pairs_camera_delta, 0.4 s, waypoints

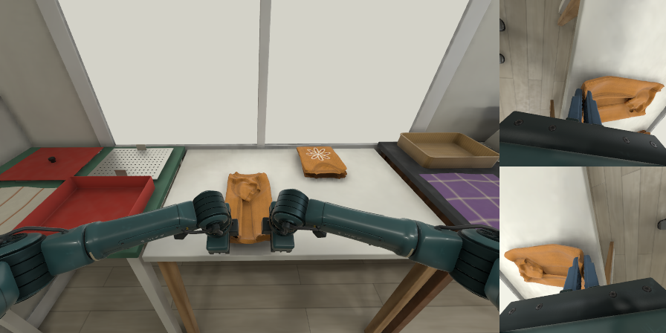R 68 196 606, -7 55 83, -1 84 -55, 7. L -68 200 605, 5 55 83, -2 -83 55, 5. Base. Head 0 35. Camera 1358, 0 -82 -57

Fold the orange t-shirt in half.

R: position x=-1 y=-34 z=-1 rotation rx=-10.0 ry=+0.2 rz=-1.0 grip=-5 | L: position x=-1 y=-35 z=-1 rotation rx=-10.4 ry=-0.1 rz=+0.7 grip=-2 | base forward=+0 left=+0 turn_left=+0.0
